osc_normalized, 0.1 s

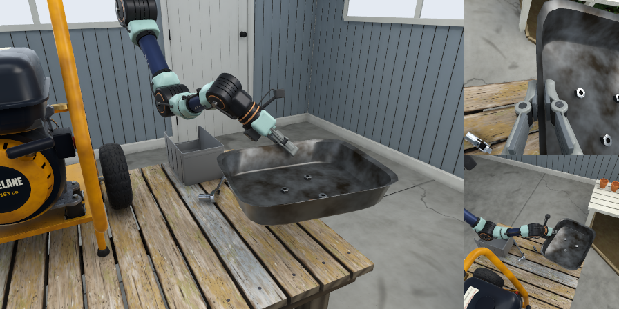R 595 249 209, 35 66 -67, 93 -17 32, 6. Base. Camera 1264 -236 563, -83 39 -41, 43 90 -1

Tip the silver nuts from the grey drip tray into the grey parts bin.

[0.000, 0.000, 0.000, 0.000, 0.000, 0.000, 1.00, -0.009, -0.003, 0.000]
